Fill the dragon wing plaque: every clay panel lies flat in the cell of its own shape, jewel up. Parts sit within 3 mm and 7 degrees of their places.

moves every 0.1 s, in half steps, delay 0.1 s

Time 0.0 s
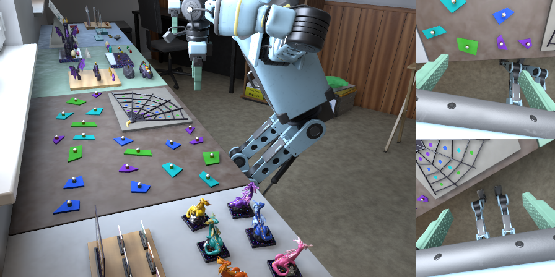C528 R469571624500600500492500600110e483530698 L496586508501600500492500600110e567540482

hold
B500500503
B501499510
B503499521
B505498532
B506498541
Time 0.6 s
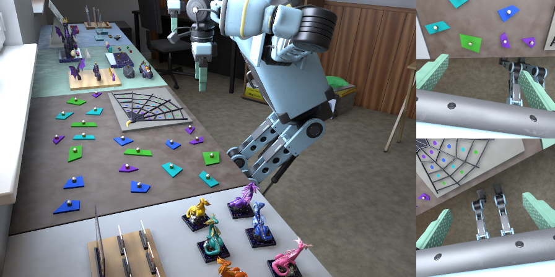C528 R468571618500600500486500599110e478530693 L502586504500600500486500599110e574540482

B507497550
B508497558
B509496564
B509496569
B510496574
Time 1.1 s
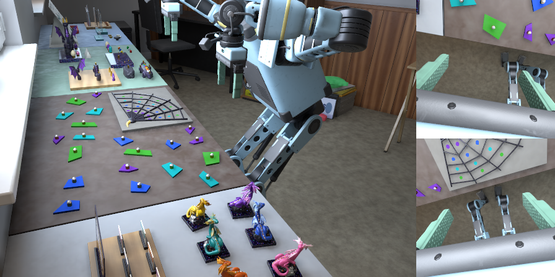C528 R467571594500600500464500593110e460530669 L526586491500600500464500593110e602540486

B511496577
B511496578
B510496578
B510496577
B510496574
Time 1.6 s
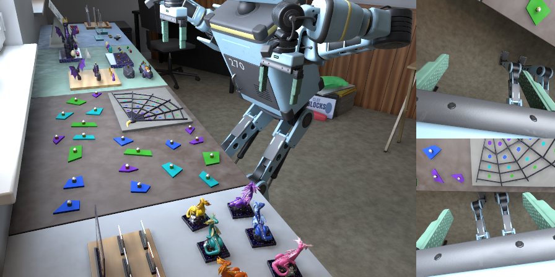C528 R475571564500600500438500578110e445530634 L561586483500600500438500578110e635541500

B510496570
B509496564
B508497558
B507498550
B506498541
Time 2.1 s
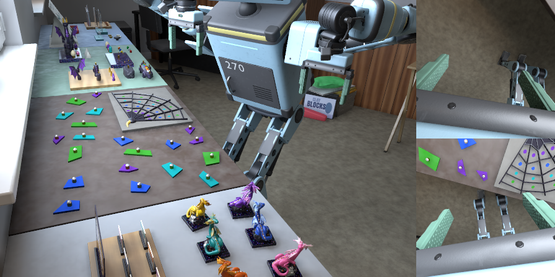C528 R487571543500600500421500561110e442530603 L590586484500600500421500561110e658541519

B504498532
B503498522
B501499511
hold
hold
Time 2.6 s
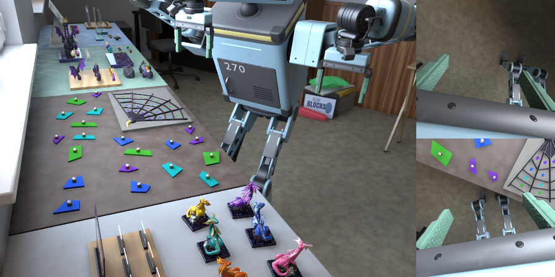C528 R491571537500600500417500556110e442530594 L598586486500600500417500555110e663540525

hold
hold
R499512502500502500460
R499526504500504500460
R498548509500506500460
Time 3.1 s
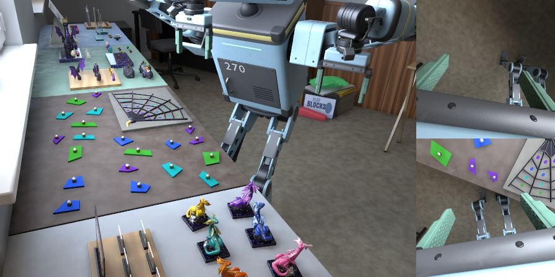C528 R491573537500600500417500556096e442531594 L598586486500600500417500555110e663540525

R497570513500508500460
R495592516500510500466e476536502
R495608519500514500500e476538502
R497614520501514498500e477542500
R497616520501514498500
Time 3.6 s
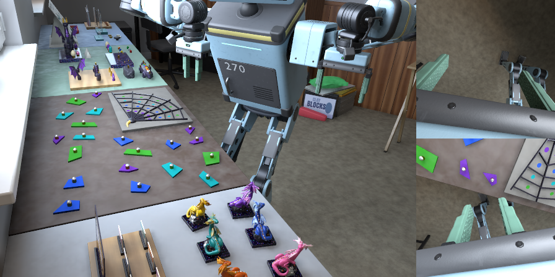C528 R490600542500600500424500565041e435541595 L598586486500600500417500555110e663540525

R495614519500514500500
R495610519500514500500
R497598518500512500500e489542494
R496578515500510500500
R499552512500506500500
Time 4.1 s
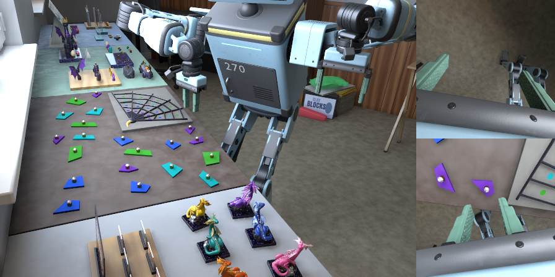C528 R489628546500600500433500574041e431554593 L598586486500600500417500555110e663540525

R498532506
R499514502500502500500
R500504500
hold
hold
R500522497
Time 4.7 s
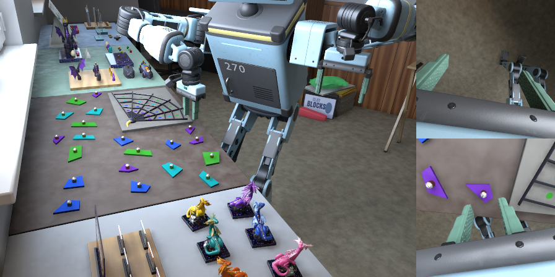C528 R489632547500600500434500575041e431557593 L598586486500600500417500555110e663540525

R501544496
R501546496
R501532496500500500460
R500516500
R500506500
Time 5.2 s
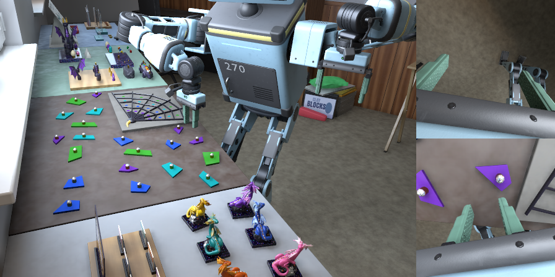C528 R489641546500600501434500575032e431563590 L598586486500600500417500555110e663540525

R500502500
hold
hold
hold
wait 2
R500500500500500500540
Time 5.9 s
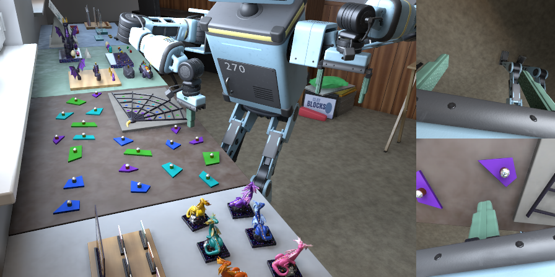C528 R489642546500600500434500575000e431563590 L598586486500600500417500555110e663540525

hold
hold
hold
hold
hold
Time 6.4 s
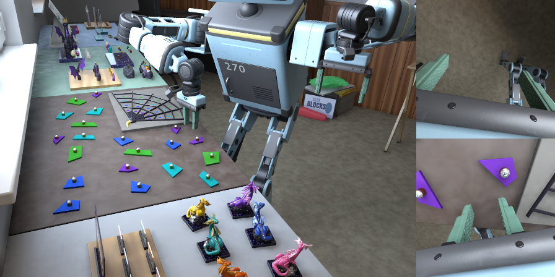C528 R489642546500600500434500575040e431563590 L598586486500600500417500555110e663540525

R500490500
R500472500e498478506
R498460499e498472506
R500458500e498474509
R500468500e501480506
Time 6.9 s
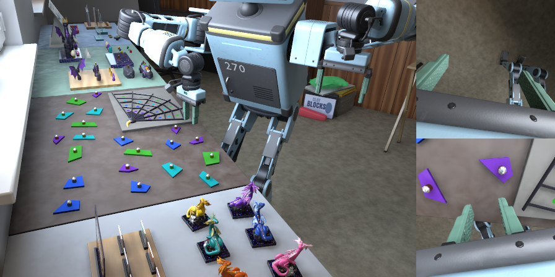C528 R489634546500600500434500575040e431558592 L598586486500600500417500555110e663540525

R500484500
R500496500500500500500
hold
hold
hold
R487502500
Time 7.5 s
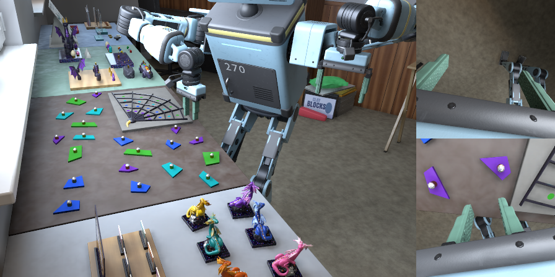C528 R489632546500600500434500575040e431557592 L598586486500600500417500555110e663541525

R474500501
R456500502
R443500502
R450502502
R468502503
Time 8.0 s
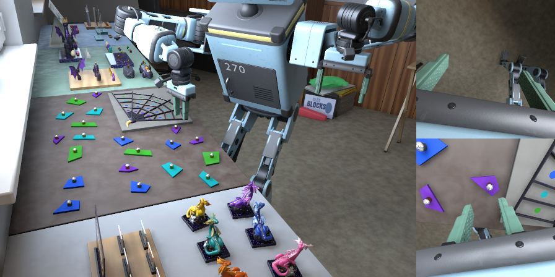C528 R478632547500600500434500575040e426558600 L598586486500600500417500555110e663541525

R484500501
hold
hold
R501522498
R500544497
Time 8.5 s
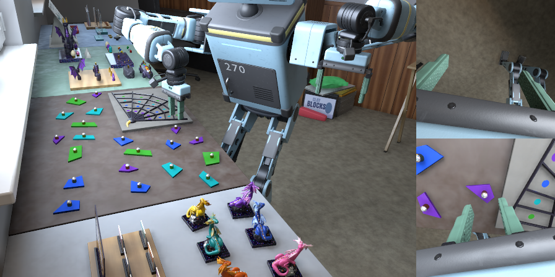C528 R476634547500600500434500575040e425559601 L598586486500600500417500555110e663541525

R500544497
R500532500500500500460e503508492
R500518500e504500495
R500506500e500502500 Le500498500
hold
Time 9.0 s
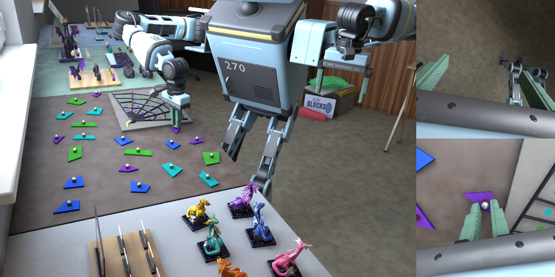C528 R475641546500600500434500575007e426562599 L598586486500600500417500555110e663540525

R500506503500500500500
hold
hold
R500500500500500500500
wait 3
R500500500500500500540
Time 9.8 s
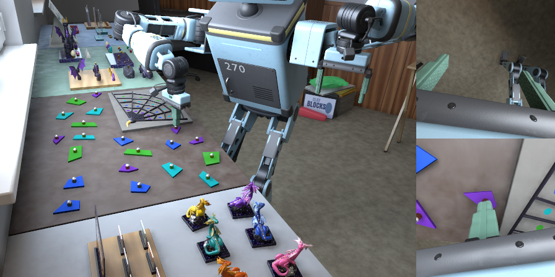C528 R476641546500600500434500575000e425562599 L598586486500600500417500555110e663540525

hold
hold
hold
hold
hold
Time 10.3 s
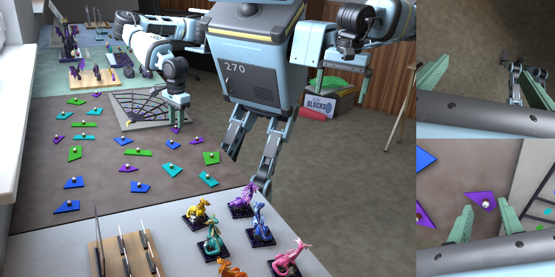C528 R476641546500600500434500575040e425562599 L598586486500600500417500555110e663540525

hold
R500488500
R500474500
R500464500
R500460500
R500472500
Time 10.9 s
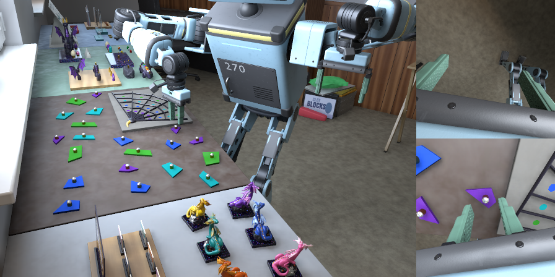C528 R476635546500600499434500575040e425558601 L598586486500600500417500555110e663540525

hold
hold
R500524500
R500544500
R500544500
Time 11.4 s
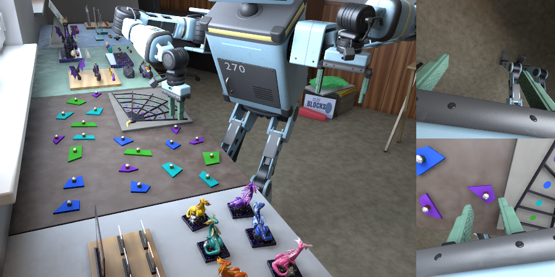C528 R476636546500600500434500575040e425561600 L598586486500600500417500555110e663540525

R500534500500500500460
R500520500
Re502498497
hold
R500500500
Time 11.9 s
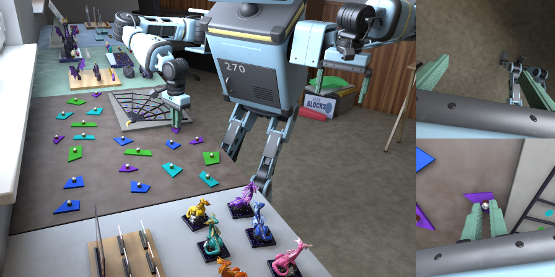C528 R475642546500600500434500575009e425562599 L598586486500600500417500555110e663540525

hold
hold
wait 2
R502478501
R500454500
R497444500500508500500
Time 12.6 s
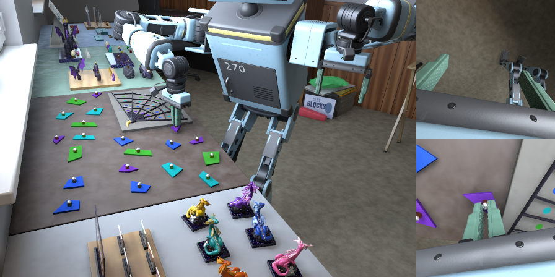C528 R476639546500600499434500575009e425562600 L598586486500600500417500555110e663540525

R495450504500520500500
R490470507503540500500
R487488507503556500500e495488514
R481496511500572500500e494488518
R479498514499586502500e492488524
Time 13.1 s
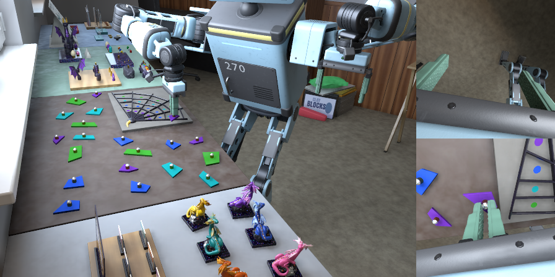C528 R473629548500600500464500593009e424556603 L598586486500600500417500555110e663540525

R479500514500592500500e490496523
R479500514502594501500e490494523
R477500513500594500500e493490522
R478504516502594501500
R477496513500594500500
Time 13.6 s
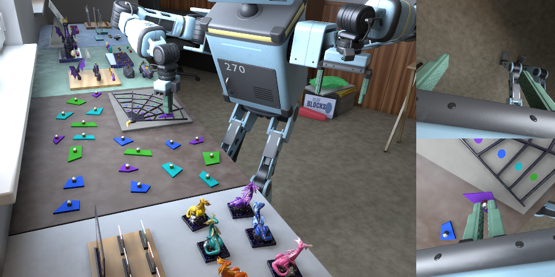C528 R467630552500600500550500587009e422554610 L598586486500600500417500555110e663541525

R478500516500592500500
R476500515502592501500e493496522
R476500515502594501500e495488524
R479500514500594500500
R479500514500594500500
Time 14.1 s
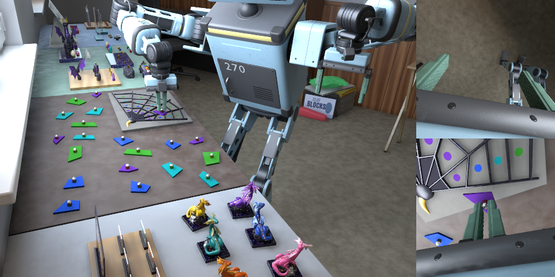C528 R460630556500600500600500507009e419553618 L598586486500600500417500555110e663540525

R479500514502594501500
R479500514502594501500e495492524
R477502513502594501500e496492522
R476502515502592501500e495498524
R478504516502592501500e495498524
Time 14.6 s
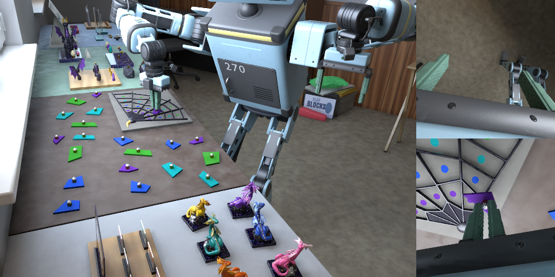C528 R454630560500600500568500426009e418552624 L598586486500600500417500555110e663540525

R479506514499590502500
R481506511499580502500
R484506511500566500500
R490506507502546501500
R493506502502528501500
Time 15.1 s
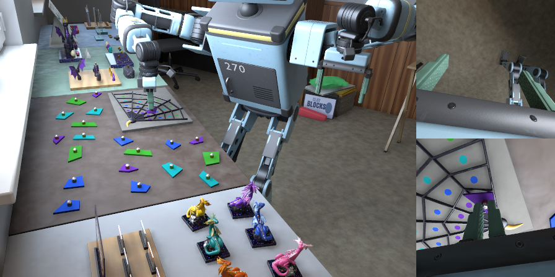C528 R449632563500600500506500400009e416553629 L598586486500600500417500555110e663540525

R497508500500512500500
R499508502
R500506500
R500502500
hold
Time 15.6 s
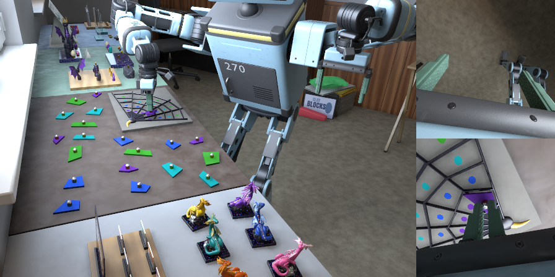C528 R449633564500600500501500400009e416554629 L598586486500600500417500555110e663540525

hold
R496510499e500498500
R490520497e500500497
R491522498
R498520499
R502518501
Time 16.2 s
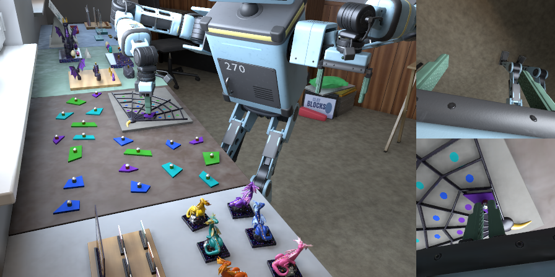C528 R447637563500600500501500400009e416555628 L598586486500600500417500555110e663540525

R500510500500502500500
R500506500
R500502500500500500500
hold
hold
R500502500500500500513
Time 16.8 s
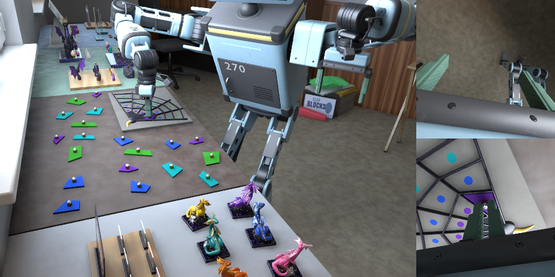C528 R447639563500600500500500400009e416556628 L598586486500600500417500555110e663540525

hold
hold
hold
hold
hold
R500476500
